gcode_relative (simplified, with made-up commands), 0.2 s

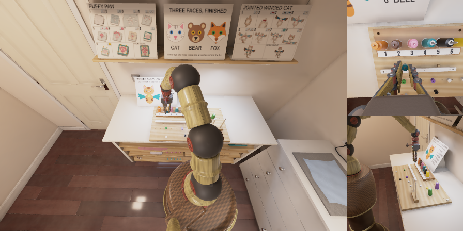R 648 -135 1004, -1 1 -100, -51 -86 0, 17. Base. Camera 45 153 1812, 52 -31 -80, -50 -87 0

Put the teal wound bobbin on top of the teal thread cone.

G91 G1 X5.7 Y-43.3 Z16.1 A0.0 B0.0 C0.0 S0.0
